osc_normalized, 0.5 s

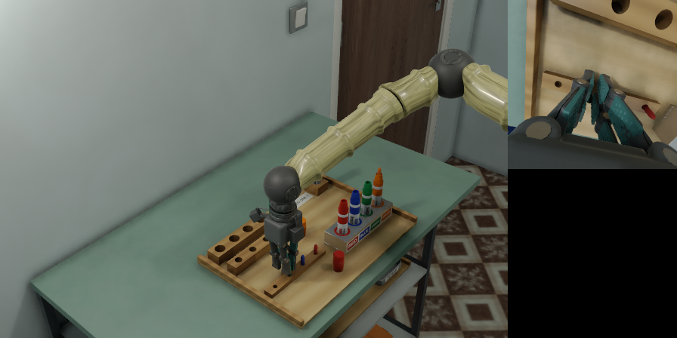R 748 60 53, -1 0 -100, -5 -100 0, 9. Camera 42 979 1105, 54 -63 -56, -77 -64 -3

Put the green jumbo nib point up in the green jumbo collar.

[-0.002, -0.009, 0.138, 0.000, 0.000, 0.000, 0.91]
